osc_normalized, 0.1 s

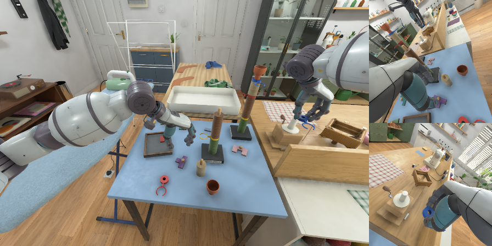R 871 -305 1029, -1 0 -100, 26 -97 0, 30, tips 22 32 153, 33 83 155, 8 81 155. L 625 177 953, 0 0 -100, -64 77 0, 50, tips 21 -23 153, 33 -93 154, 9 -93 154. Head 18 38. Camera 223 27 1389, 75 24 -61, 31 -95 0

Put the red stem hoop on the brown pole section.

[0.000, 0.000, 0.000, 0.000, 0.000, 0.000, 0.76, 0.000, 0.000, 0.000, 0.000, 0.000, 0.000, 0.000, 0.000, 0.000, -0.070, 0.049, -0.127, -0.003, 0.007, 0.001, 0.16, 0.000, 0.000, 0.000, 0.000, 0.000, 0.000, 0.000, 0.000, 0.000, 0.000, 0.000]
